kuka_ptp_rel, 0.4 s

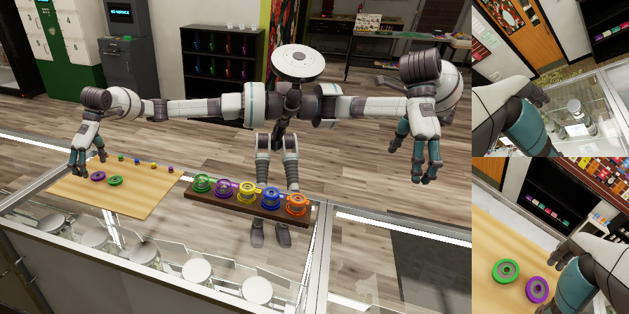R joints -1 81 67 88 76 -81 7, 581 -821 66, 2 -1 -100, 94 -33 2, 82, tips 21 7 153, 34 109 155, 9 109 155. L joints 146 39 -73 87 76 -95 46, 832 172 264, 0 0 -100, -100 0 0, 119, tips 21 14 152, 30 -130 154, 6 -130 154. Torso joints 282. Base. Camera 1462 -301 678, -84 2 -54, 1 100 2

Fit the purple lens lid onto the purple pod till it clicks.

R: PTP_REL {A1 -0.14, A2 -0.29, A3 -0.36, A4 0.46, A5 -0.13, A6 0.43, A7 0.31}
R: GRIP(78.1)
R: SET_thumb({thumb_x -0.1, thumb_y 3.9, thumb_z 0.0})
R: SET_index({index_x 0.0, index_y -3.2, index_z 0.0})
R: SET_middle({middle_x -0.2, middle_y -3.3, middle_z 0.0})
